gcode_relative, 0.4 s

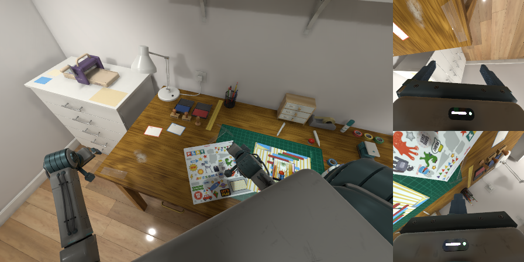R 457 -397 159, 75 -30 -59, 64 54 54, 0. L 662 238 177, 52 0 -85, -33 92 -20, 110. Head -26 50. Camera 122 -34 836, 57 -28 -77, -43 -90 0

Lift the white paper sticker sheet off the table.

T1 G91 G1 X45.0 Y14.6 Z-13.2 A11.8 B7.6 C-5.5 S0.0
